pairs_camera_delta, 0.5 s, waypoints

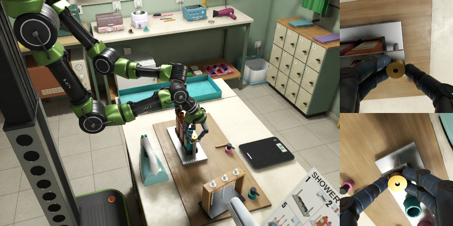R 110 105 1266, 3 80 59, -100 -3 9, 19, tips 0 -19 146, 12 17 147, -12 18 147. L 42 -31 1453, 3 81 59, -8 -59 81, 18, tips 0 19 146, 12 -16 148, -12 -17 148. Base. Camera 1006, -3 -80 -59

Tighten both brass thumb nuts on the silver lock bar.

R: rotation rx=+1.6 ry=+44.2 rz=+32.8 grip=-17 thumb thumb_x=+0 thumb_y=+13 thumb_z=-4 index index_x=+0 index_y=-7 index_z=-3 middle middle_x=+0 middle_y=-7 middle_z=-3 | L: position x=+0 y=+2 z=+1 rotation rx=+1.3 ry=+29.1 rz=+21.4 grip=-17 thumb thumb_x=+0 thumb_y=-12 thumb_z=-5 index index_x=+0 index_y=+7 index_z=-4 middle middle_x=+0 middle_y=+8 middle_z=-4 | base forward=+0 left=+0 turn_left=+0.0
